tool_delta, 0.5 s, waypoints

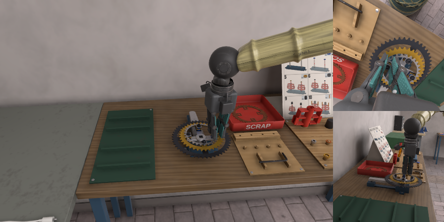R 154 463 593, 0 100 0, -97 0 -23, 15. Camera 558, -1 55 84, 100 2 0

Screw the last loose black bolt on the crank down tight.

R492488501500500378500
